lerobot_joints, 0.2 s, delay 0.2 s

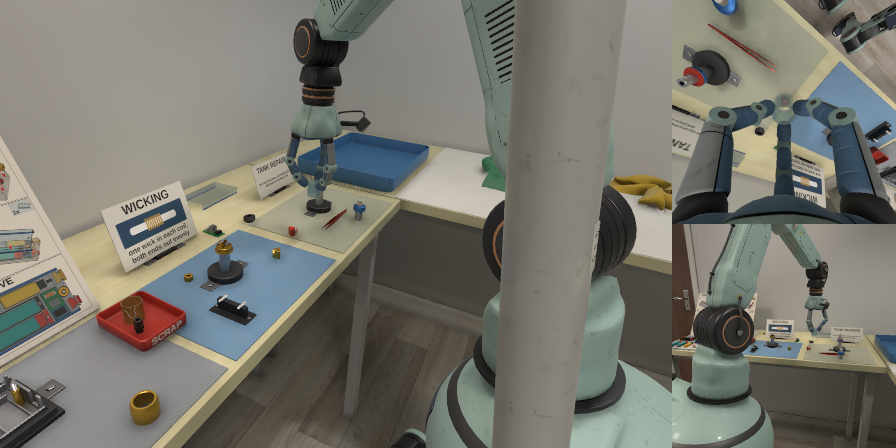R joints 11 10 106 3 54 -123, 421 -80 120, -1 1 -100, -35 94 1, 23, tips 0 -20 146, 17 10 145, -16 9 146. Torso joints 164. Base. Camera -125 475 407, 59 -68 -44, -73 -68 6
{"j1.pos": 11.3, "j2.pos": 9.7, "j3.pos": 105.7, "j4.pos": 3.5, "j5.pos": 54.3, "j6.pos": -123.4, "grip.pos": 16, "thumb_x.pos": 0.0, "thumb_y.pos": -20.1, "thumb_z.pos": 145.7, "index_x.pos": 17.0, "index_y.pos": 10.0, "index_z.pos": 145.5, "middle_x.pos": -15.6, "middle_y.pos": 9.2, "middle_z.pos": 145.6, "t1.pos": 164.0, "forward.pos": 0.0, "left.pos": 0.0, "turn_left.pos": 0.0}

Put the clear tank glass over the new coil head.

{"j1.pos": 18.1, "j2.pos": 19.0, "j3.pos": 88.7, "j4.pos": 4.3, "j5.pos": 62.2, "j6.pos": -130.1, "grip.pos": 5, "thumb_x.pos": 0.0, "thumb_y.pos": -11.0, "thumb_z.pos": 141.9, "index_x.pos": 5.8, "index_y.pos": 3.6, "index_z.pos": 139.7, "middle_x.pos": -3.9, "middle_y.pos": 2.9, "middle_z.pos": 139.6, "t1.pos": 164.0, "forward.pos": 0.1, "left.pos": 0.2, "turn_left.pos": 0.0}
